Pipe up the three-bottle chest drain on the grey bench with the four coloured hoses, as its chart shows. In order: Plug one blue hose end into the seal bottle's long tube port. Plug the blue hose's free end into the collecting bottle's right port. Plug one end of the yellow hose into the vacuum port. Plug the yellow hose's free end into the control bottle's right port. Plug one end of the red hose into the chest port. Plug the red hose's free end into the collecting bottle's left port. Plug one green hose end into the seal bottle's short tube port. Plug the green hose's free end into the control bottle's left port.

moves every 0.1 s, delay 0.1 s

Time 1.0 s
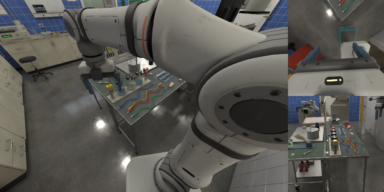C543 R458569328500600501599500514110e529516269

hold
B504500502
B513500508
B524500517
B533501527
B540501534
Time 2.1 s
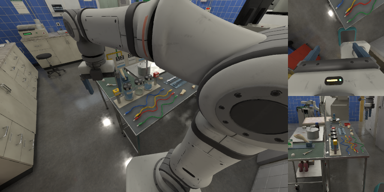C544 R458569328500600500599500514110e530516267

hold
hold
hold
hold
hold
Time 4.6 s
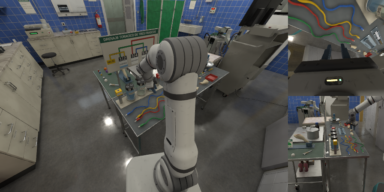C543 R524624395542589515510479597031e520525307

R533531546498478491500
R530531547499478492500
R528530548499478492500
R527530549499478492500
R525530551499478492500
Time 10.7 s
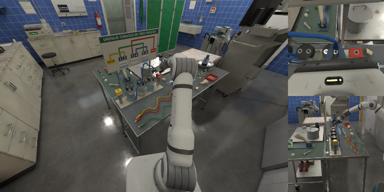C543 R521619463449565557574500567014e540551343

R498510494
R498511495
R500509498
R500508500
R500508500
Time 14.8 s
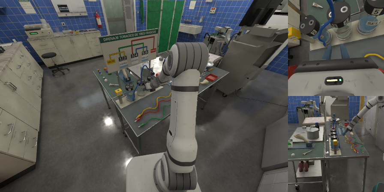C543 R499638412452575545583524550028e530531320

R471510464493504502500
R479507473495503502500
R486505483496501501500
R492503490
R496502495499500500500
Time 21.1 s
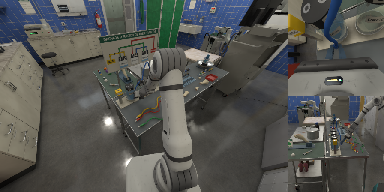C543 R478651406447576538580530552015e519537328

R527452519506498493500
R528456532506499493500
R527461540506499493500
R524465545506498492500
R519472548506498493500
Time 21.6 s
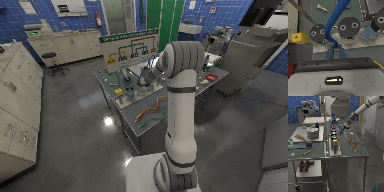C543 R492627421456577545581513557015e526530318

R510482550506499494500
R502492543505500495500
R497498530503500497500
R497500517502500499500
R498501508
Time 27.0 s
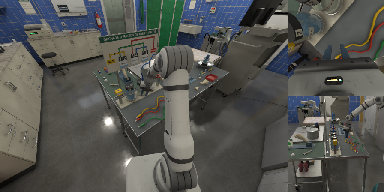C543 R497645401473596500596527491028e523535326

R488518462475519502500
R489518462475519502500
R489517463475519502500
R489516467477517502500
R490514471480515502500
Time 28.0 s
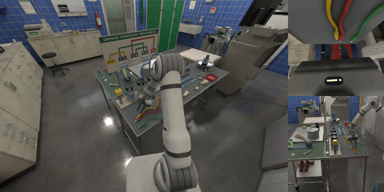C543 R487660369454576455571501429028e522545337

hold
hold
R500506497501500500495
R500512495
R500517496
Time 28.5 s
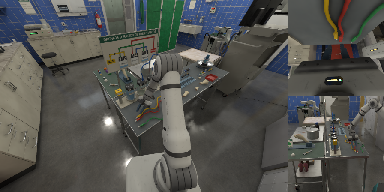C543 R487662368454576454570500429025e522545337

R500519498
R498518500501500499500
R497513502
R497510502500500500500
R499508502
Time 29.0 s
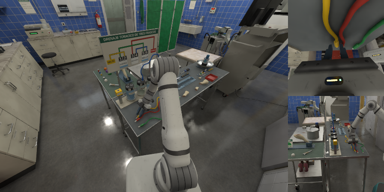C543 R486670368454577455570500429023e521549342

R500506501
R500504500
hold
hold
R500500500500500500477
hold
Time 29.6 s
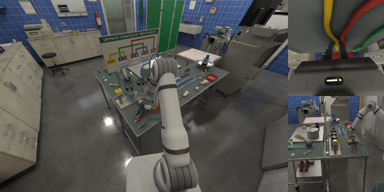C543 R486673368454576455570500429023e520552343

hold
hold
hold
hold
R501494500503498499500
R501484501508496498500
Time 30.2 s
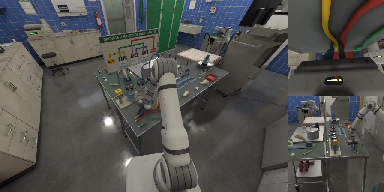C543 R486673368454576455570500429014e520552343

R500471502514493496500
R500460503519490495500
R494455507523487494500
R485456512526485493500
R475461516527485493500
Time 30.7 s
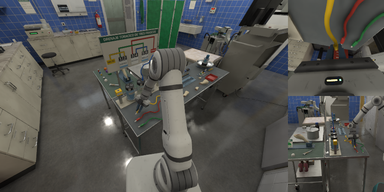C543 R485656370466590473581514443014e518535325

R468467519527485493500
R465470522528485493500
R463470523528485494500
R463469522528485494500
R463468521528485493500
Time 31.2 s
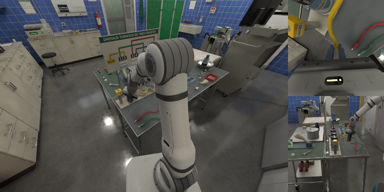C543 R469638381480597515595523479014e513525306

R464470522528485493500
R467473524527486494500
R472479525524487495500
R479486525520488495500
R484492526518490495500
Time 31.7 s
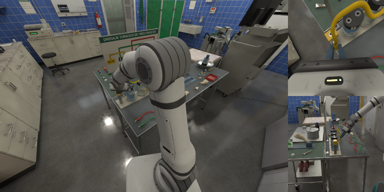C543 R450623393481581555598513514014e507524299

R489497525515492496500
R492499521512493497500
R496499515509495498500
R498499509506497499500
R499499505503499499500
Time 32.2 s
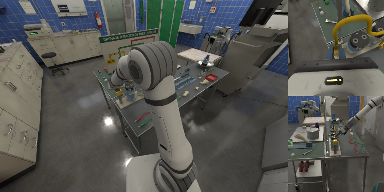C543 R444621404476567570595502530014e503527304

R500500503502500499500
R500500501
hold
R500499500
hold
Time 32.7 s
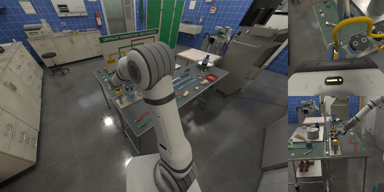C543 R443621406476565572595500531014e502528305

hold
R500501500
R500505500
R500509501
R500509501
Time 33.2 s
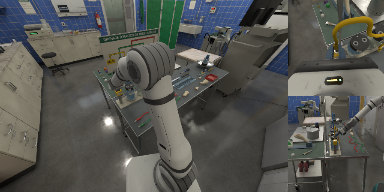C543 R443622406476565572595500531014e502528305

R501508500
R501509500
R501512500499500499500
R500513500
hold
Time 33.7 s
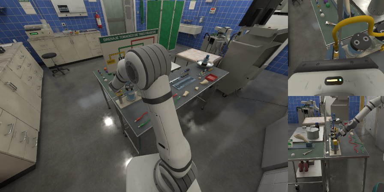C543 R443625407476564573595500531014e500529308

hold
R501509500
R501505500498500499500
R501504498
R502503497
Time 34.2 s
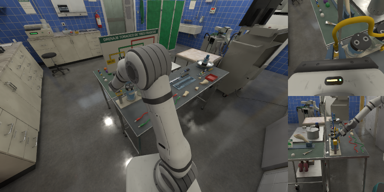C543 R443624407476564573595500531014e501529307

R502503496
R501501497
hold
hold
R501512499498500499500
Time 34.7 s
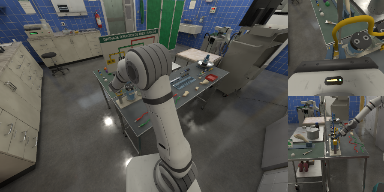C544 R443625405476564573595500531014e501529306

R500524501497500499500
R500527502497500499500
R499528502496500498500
R499530503
R499524502
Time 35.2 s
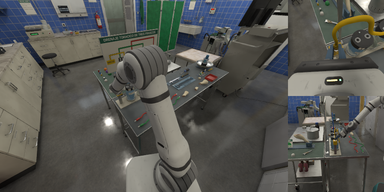C543 R443629407476564573595500531014e498531310

R500517501496499499500
R500509500497499499500
R500503500498500499500
R500498499499500499500
R501497499
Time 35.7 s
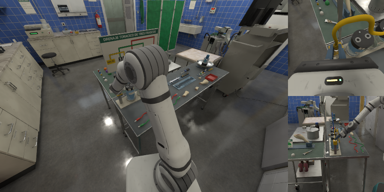C543 R443628406476564573595500531014e500530308

hold
hold
hold
R501497499500500500514
R501498499
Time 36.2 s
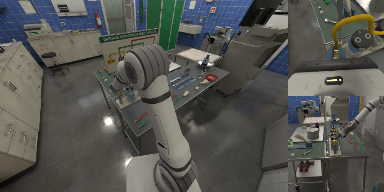C544 R443628406476565572595500531014e500530307

hold
R501502497
R503502489500500498500
R509500479499499496500
R518498473497498492500
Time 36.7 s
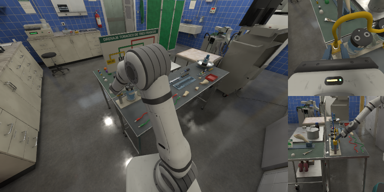C544 R445628402477565572595498531028e501529306

R525500475495497488500
R529504488494496486500
R532506503493495486500
R533506513492494486500
R534506516491493486500
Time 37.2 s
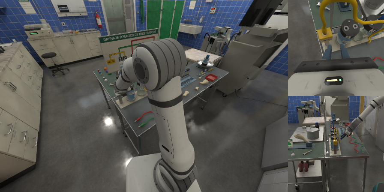C543 R459629397489576564590481539028e507525301

R536507517491491486500
R539507518491489487500
R541507519491487490500
R540507520491486493500
R539507520492484495500
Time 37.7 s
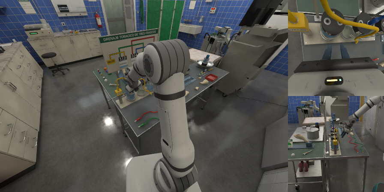C543 R480633407496587549575470559028e512527309

R537509520494483497500
R538512521497482498500
R539516522500481499500
R537519522504482500500
R533521520506483501500
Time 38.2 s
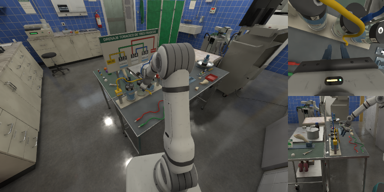C543 R501640418485590540550472582028e521532320

R528521517507484501500
R525520516508486501500
R522518514509487501500
R519516512508489501500
R515513509506492501500
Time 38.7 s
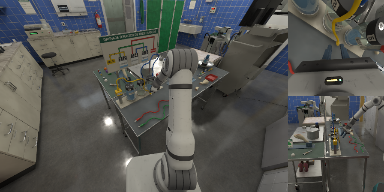C543 R515651427472584546528461588028e531539331

R510509507504494500500
R506505504503496500500
hold
R501501500
R500500500500499500500
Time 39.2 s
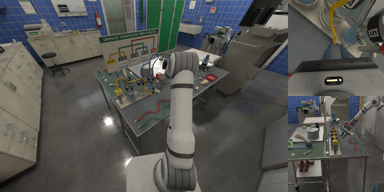C543 R520654430467581549521456587028e535543335

hold
R500500500500500500500
R499501500500500500505
R496507503500500499500
R493515507501499497500
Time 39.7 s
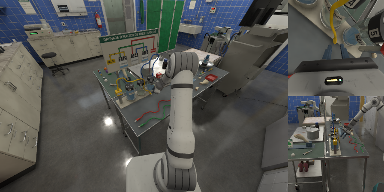C543 R519655431467581548521456587030e535543336

R489522511501498496500
R489525512500498497500
R491521510500499498500
R494514508
R497507505
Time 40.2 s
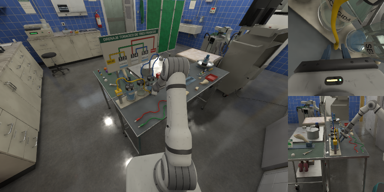C544 R514666436470582548516455588033e532551343

R499504502
R500502501
hold
hold
hold
R500499500500500500467
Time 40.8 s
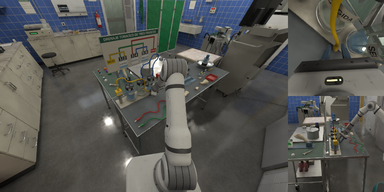C543 R514668437470582548516455588033e531553345

hold
R500500500
hold
hold
hold
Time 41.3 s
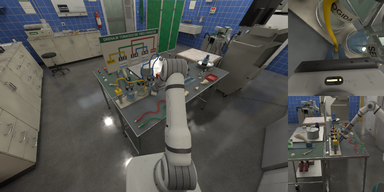C543 R514668437470582548516455588014e531553345

R501495497500501501500
R504486494499503503500
R506474489498505506500
R508465486497507509500
R503458483497509511500
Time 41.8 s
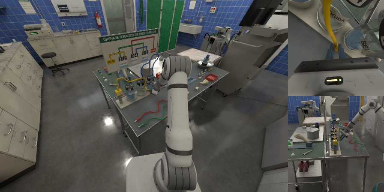C543 R516660434467581548524458587014e532549341

R493452482496511513500
R479452482495512514500
R466457485495512514500
R458463489496511513500
R454465490496510513500
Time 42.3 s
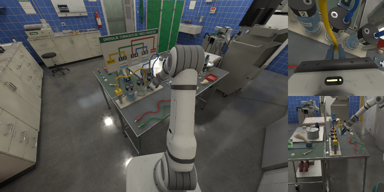C543 R508638426459576550549472583014e531534325

R452467492496510513500
R450470496496511512500
R450478502496510511500
R453488507497508510500
R463495510498506508500
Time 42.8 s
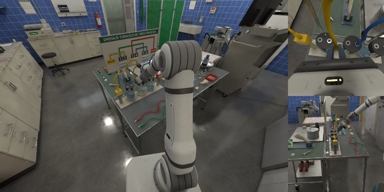C543 R479621423452570553570493571014e523529316

R474499509499504505500
R485500506500502503500
R493501503500501502500
R497501502
hold
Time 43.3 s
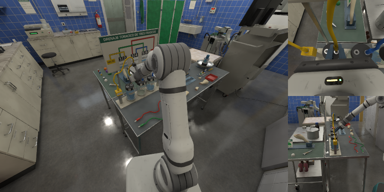C543 R469621426450567555574500567014e518531319

hold
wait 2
R499506499
R498511499
R498512500
R500510499
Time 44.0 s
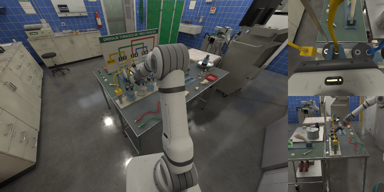C543 R468623426450567555574500567014e517532320

R503506497
R504506495
R503510497498501498500
R500514499
R498509501
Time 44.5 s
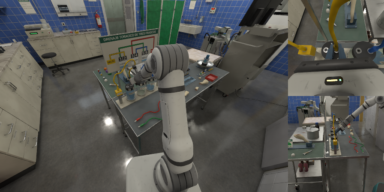C543 R469626426450566556574500567014e517533321

hold
hold
hold
R498511501498499499500
R498518501
R498524501498500498500
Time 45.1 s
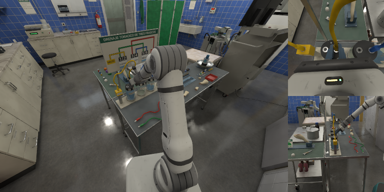C543 R469628426451567555574500567014e516534323

R498527501497500497500
R497527502
R497526502
R498519501497500498500
R499510500
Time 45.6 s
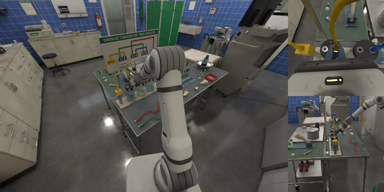C543 R468629427450566556574499567014e516534325

R499504500498500499500
R499499499
R499498499
R500498499500500500500
hold
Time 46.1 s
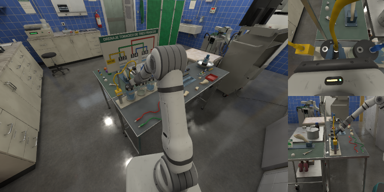C544 R469629426451567555574500567014e517533322

hold
hold
R500499499500500500514
hold
R500500499
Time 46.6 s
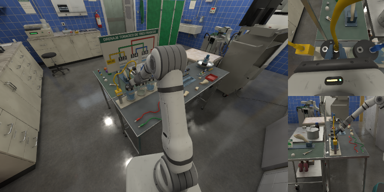C543 R469628426451567555574500567022e517533322

R501501499
R507501492500498498500
R516499483500497496500
R528497478499495493500
R538497478499492489500
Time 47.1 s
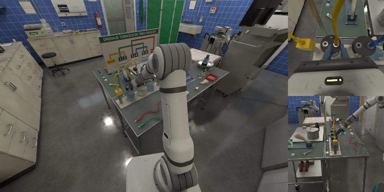C543 R474628421452569554572497569028e518532319

R546499488499488484500
R552500499498485479500
R556503507497483476500
R559506510497483475500
R559511511498482475500
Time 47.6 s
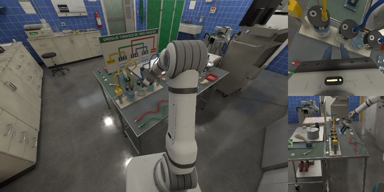C543 R500628418467585541547478585028e526529316

R558516511498482475500
R557520511498482474500
R556523511498482474500
R556525511499482475500
R556526512499482475500
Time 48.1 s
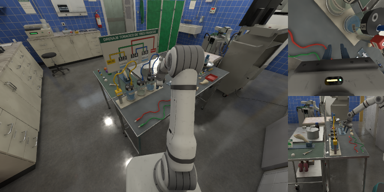C543 R532638424498595531503469595028e531534325

R556526512498482474500
R555526512498482474500
R555525513499482475500
R555524513499482475500
R551522512499483476500
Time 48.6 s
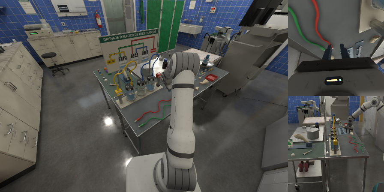C543 R562652431531589534458481589028e536543336

R544520511499485479500
R533515508499489484500
R521510506499493490500
R512505504500496494500
R506503502500497496500
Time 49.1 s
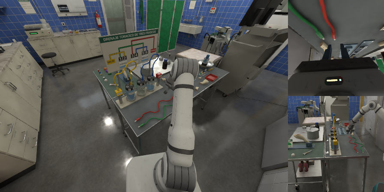C543 R581660435548578540438499578028e542552343

R502501500
hold
hold
R500507500
R501515499
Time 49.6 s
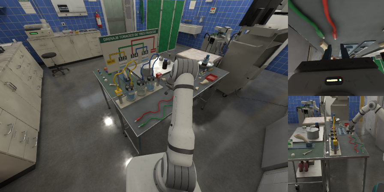C543 R582660435550577541436500577028e542553344

R501523499501500500500
R501525499
R501521499
R500515499
R500508499
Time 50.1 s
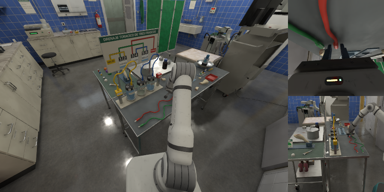C543 R582672435550576542436500577028e543559348

hold
hold
R500502500499500500472
R500501500
hold
